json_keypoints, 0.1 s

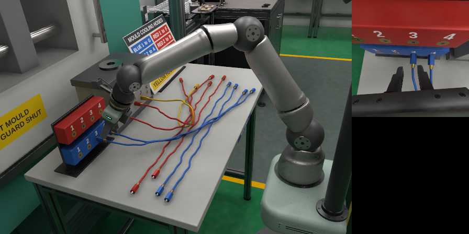R 626 253 102, 50 6 -86, 12 -99 0, 29. Base. Camera 47 943 664, 37 -77 -52, -92 -39 -8
{"arm": {"points": [565.5, 245.7, 205.2, 622.8, 277.4, 101.8, 628.8, 229.0, 101.8]}, "base": [0.0, 0.0, 0.000]}

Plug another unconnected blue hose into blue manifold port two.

{"arm": {"points": [539.8, 244.5, 209.1, 591.0, 284.8, 105.4, 604.5, 238.0, 105.3]}}
